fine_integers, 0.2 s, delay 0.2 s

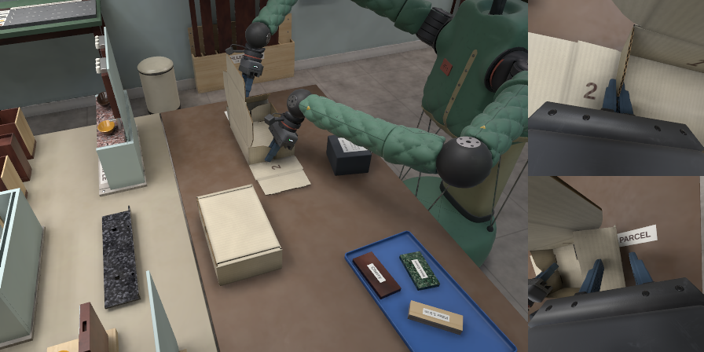R 886 -192 103, 37 29 -88, 8 -96 -28, 46. L 878 93 20, 53 2 -85, 3 -100 0, 2. Base. Camera 1163 1108 845, -19 -73 -65, -96 28 -2
88626,-19169,10315,-27957,-334,-5546,4628,87768,9305,2030,-30092,-511,-8543,227,0,0,0

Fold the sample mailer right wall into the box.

88332,-15163,10453,-28315,-369,-7602,6230,87782,9312,1723,-30099,-517,-8598,2,2,-1,2
